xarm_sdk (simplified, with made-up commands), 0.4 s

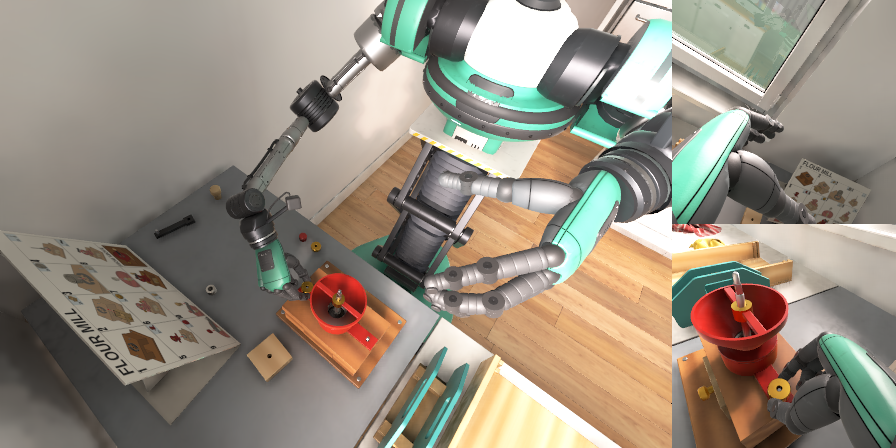R 517 -113 105, -32 45 -83, 81 59 0, 9, tips 16 30 124, 16 64 125, 6 43 70, -10 40 62, -21 40 56. L 535 79 535, 33 -88 -35, -93 -37 4, 96, tips 15 12 123, 21 -106 124, 4 -106 125, -13 -107 122, -28 -104 102. Base. Camera 733 87 775, -48 -30 -82, -59 81 5
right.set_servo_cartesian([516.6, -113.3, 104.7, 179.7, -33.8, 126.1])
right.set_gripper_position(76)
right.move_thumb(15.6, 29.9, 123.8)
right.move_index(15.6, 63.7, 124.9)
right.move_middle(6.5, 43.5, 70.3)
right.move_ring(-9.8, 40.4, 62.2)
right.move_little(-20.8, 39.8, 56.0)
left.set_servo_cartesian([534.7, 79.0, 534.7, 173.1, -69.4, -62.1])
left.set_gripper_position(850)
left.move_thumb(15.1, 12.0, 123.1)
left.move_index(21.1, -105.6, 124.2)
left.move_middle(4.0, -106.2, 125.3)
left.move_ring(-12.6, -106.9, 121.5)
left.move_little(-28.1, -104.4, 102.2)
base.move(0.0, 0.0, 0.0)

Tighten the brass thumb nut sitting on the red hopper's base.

right.set_servo_cartesian([515.6, -113.5, 105.0, 179.9, -34.2, 111.9])
right.set_gripper_position(0)
right.move_thumb(20.5, 68.4, 104.7)
right.move_index(23.6, 24.9, 104.2)
right.move_middle(6.5, 43.5, 65.3)
right.move_ring(-9.7, 40.4, 58.3)
right.move_little(-21.1, 40.8, 52.7)
left.set_servo_cartesian([534.3, 78.8, 534.8, 173.2, -69.4, -62.1])
base.move(-0.1, -0.1, 0.0)
